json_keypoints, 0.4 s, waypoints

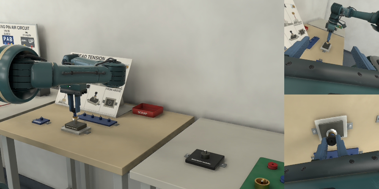R 436 -165 98, -2 0 -100, 15 99 0, 22. L 456 165 242, -3 -100 -7, -100 2 6, 110. Base. Camera -757 -913 574, 90 33 -29, 34 -94 -1
{"right": {"points": [437.6, -165.2, 218.2, 432.4, -186.4, 98.3, 438.8, -144.4, 98.1]}, "left": {"points": [459.4, 284.7, 250.4, 391.1, 166.6, 245.8, 520.9, 163.5, 238.1]}, "base": [0.0, 0.0, 0.000]}

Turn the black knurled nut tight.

{"right": {"points": [437.7, -163.9, 217.8, 427.3, -170.3, 98.0, 444.7, -160.4, 97.6]}, "left": {"points": [459.2, 284.9, 250.7, 390.9, 166.8, 246.1, 520.7, 163.7, 238.5]}, "base": [-0.1, 0.1, 0.000]}
